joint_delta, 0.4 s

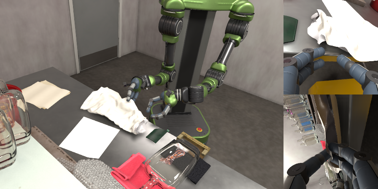R joints 40 -17 127 128 -11 63, 491 -496 802, 88 -41 -24, -16 21 -96, 0, tips 0 -6 146, 12 4 147, -12 4 148. L joints -40 43 63 70 -69 55, 584 -392 789, 36 -79 -50, -80 -54 27, 20, tips 0 19 145, 12 -19 147, -12 -18 146. Torso joints 335. Camera 1350 -570 1403, -83 13 -55, 11 99 7

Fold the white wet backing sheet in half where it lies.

R521500482410428530501t500513494i500491496m500489495 L500500500500500500501t500500500i500500500m500500500
